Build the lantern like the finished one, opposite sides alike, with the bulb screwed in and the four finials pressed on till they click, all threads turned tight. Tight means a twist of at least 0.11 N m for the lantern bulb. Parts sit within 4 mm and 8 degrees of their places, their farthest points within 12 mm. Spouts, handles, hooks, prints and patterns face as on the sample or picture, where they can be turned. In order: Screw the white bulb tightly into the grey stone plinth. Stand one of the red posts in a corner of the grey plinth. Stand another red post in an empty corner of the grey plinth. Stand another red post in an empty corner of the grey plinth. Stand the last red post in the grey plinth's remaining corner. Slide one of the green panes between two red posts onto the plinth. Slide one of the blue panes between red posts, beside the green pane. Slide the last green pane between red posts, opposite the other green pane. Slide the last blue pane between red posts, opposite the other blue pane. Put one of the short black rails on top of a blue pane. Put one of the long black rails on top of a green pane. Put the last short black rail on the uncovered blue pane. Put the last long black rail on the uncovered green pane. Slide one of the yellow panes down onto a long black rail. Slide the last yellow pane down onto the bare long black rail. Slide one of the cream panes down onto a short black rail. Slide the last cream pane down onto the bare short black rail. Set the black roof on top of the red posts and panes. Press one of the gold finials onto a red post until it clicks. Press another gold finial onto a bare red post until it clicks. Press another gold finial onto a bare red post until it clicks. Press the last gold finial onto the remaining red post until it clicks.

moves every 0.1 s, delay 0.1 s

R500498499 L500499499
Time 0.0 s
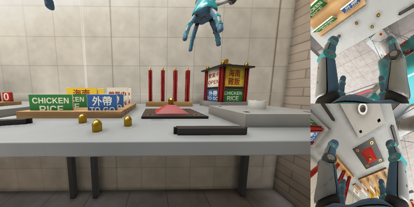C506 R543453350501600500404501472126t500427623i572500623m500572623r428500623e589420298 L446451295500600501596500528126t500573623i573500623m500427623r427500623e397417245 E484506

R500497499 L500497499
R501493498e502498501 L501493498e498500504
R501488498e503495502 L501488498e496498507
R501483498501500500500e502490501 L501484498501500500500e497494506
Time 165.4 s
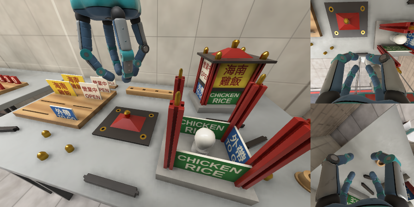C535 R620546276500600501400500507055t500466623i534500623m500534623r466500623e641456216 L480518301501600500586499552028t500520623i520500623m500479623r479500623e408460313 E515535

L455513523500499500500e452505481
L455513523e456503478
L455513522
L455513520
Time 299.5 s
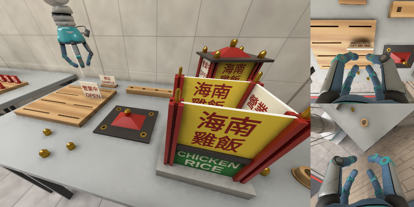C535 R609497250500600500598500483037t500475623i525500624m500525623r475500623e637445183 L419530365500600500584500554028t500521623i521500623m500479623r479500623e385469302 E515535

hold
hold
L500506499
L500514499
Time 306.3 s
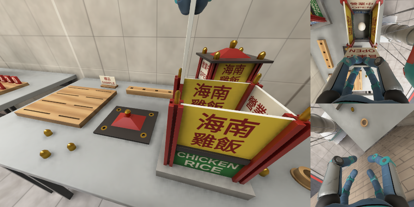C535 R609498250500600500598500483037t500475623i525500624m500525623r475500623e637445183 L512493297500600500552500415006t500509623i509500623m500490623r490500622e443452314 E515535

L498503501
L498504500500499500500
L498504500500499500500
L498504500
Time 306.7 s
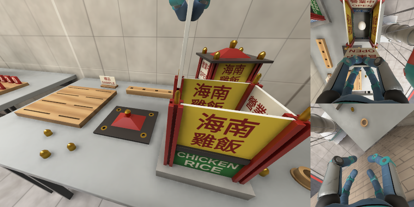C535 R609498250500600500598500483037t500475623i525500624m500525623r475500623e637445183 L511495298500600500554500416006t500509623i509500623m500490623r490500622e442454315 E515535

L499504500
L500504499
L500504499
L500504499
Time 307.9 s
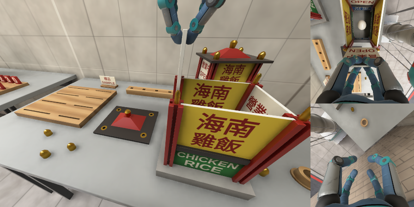C535 R609498250500600500598500483037t500475623i525500624m500525623r475500623e637445183 L511502298499600500554500416006t500509623i509500623m500490623r490500622e442458315 E515535

Lt500492495i487501492m499513492r511501494
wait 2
L500506500t500493496i488501492m499513492r511501494
L500514500i488501492m499513492r511501494
L500522499i488501493m499513493r511501494
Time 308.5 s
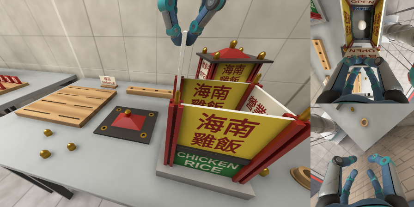C535 R609498250500600500598500483037t500475623i525500624m500525623r475500623e637445183 L511503298499600500554500416005t500509622i509500623m500490623r490500622e442458315 E515535

L500528499
L500531499i488501493m499513493r511501494
L500530499i488501493m499513492r511501494
L501524499i488501493m499513492r511501494
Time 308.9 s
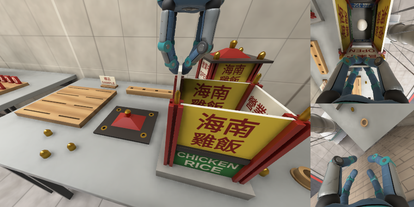C535 R609498250500600500598500483037t500475623i525500624m500525623r475500623e637445183 L511517298499600500554500416006t500509622i509500622m500490623r490500622e442467316 E515535

L500518499i488501493m499513492r511501494
L500513499i488501493m499513493r511501494
L500510499i488501493m499513493r511501494
L500505500i488501493m499513493r511501494
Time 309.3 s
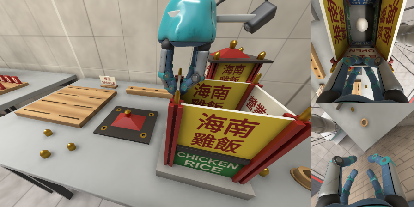C535 R609498250500600500598500483037t500475623i525500624m500525623r475500623e637445183 L511525298499600500554500416005t500509622i509500622m500490622r490500622e442470316 E515535

Li488501493m499513493r511501494
Li488501493m499513493r511501494
Li488501493m499513493r511501494
L500499500i488501493r511501494
Li488501493r511501494
Li488501493m499513493r511501494
Li488501493m499513493r511501494
Li488501493m499513493r511501494
Li488501493m499513493r511501494
Li488501493m499513493r511501494
Li488501493m499513493r511501494
Li488501494m499513493r510501495
Lt500497498i494501497m500506497r505501498
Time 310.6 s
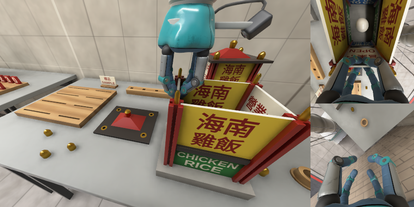C535 R609498250500600500598500483037t500475623i525500624m500525623r475500623e637445183 L512526298499600500554500416009t500510622i511500623m500488623r488500623e442471316 E515535

Lt500501500i501500500m500499500r499500500
Lt500502500i502500500m500498500r498500500
Lt500503500i503500500m500497500r497500500
Lt500504500i504500500m500497500r496500500
Lt500507500i507500500m500494500r493500500
Li507500500m500494500
Li505500500m500496500r497500500
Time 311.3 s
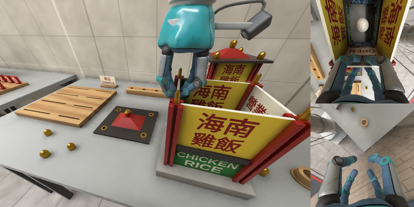C535 R609498250500600500598500483037t500475623i525500624m500525623r475500623e637445183 L512526298499600500554500416020t500517622i516500623m500484623r483500622e442471316 E515535

Lt500502501r499500501
hold
L500494499
L499487499t500501500i501500500m500499500r499500500
L495477499500499500500t500509500i509500500m500490500r490500500
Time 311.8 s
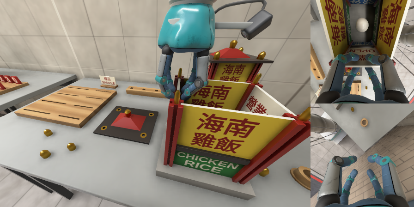C535 R609498250500600500598500483037t500475623i525500624m500525623r475500623e637445183 L512525298499600500554500416024t500519623i519500623m500482623r482500623e442470316 E515535

L488468499500498500500t500510500i510500500
L479472499500493500500m500491500
L469484498500487501500
L464500503500483500500
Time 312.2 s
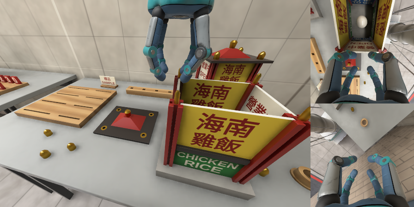C535 R609498250500600500598500483037t500475623i525500624m500525623r475500623e637445183 L505514298499600500560500420042t500528623i528500623m500473623r473500623e434464317 E515535

L463514510500482500500
L469521514500482500500
L478522515500482500500
L484522516500482500500
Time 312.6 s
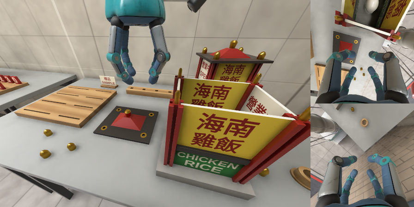C535 R609498250500600500598500483037t500475623i525500624m500525623r475500623e637445183 L491520302500600500579500439044t500529623i529500623m500471623r472500623e419468316 E515535

L485524517500482500500
L485527519500482500500
L485529522500482500500
L486530522500482500500
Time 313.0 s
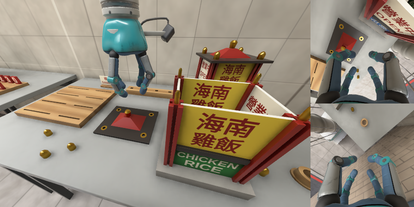C535 R609498250500600500598500483037t500475623i525500624m500525623r475500623e637445183 L484532310500600500593500462044t500529623i529500623m500471623r472500623e411475314 E515535

L487529522500482500500
L488526519501482500500
L490521516501482500500
L491519514500484500500
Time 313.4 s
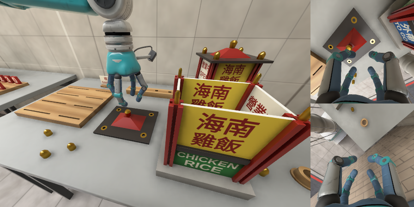C535 R609498250500600500598500483037t500475623i525500624m500525623r475500623e637445183 L478544319500600500599500489044t500529623i529500623m500471623r472500623e407481312 E515535

L491521515500487500500
L491520514500492500500
L493516512
L496510507
